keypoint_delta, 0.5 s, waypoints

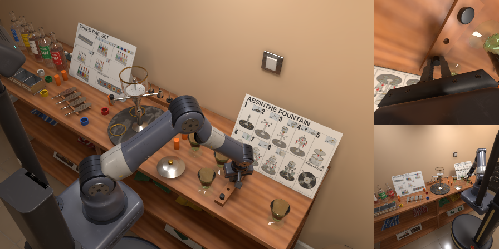R 196 1248 931, -4 97 25, -99 0 -16, 19. Base. Camera 1290, 0 71 71, 100 0 0

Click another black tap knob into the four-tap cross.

R462428516480500497516500502 B500500500
